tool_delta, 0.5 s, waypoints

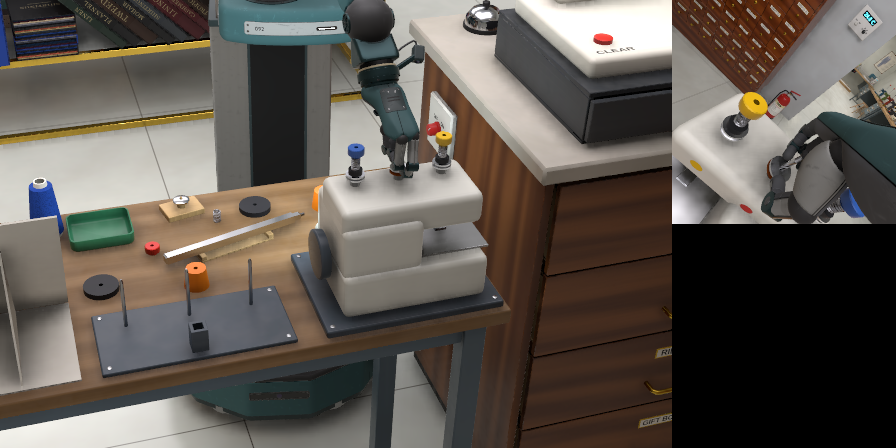R 114 877 1452, 0 100 0, 33 0 -95, 14, tips 17 26 107, 18 65 108, 6 44 67. Camera 1090, 1 56 83, 100 -2 0

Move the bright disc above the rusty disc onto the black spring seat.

R501499442500500500497t500503499i501494498m500500500
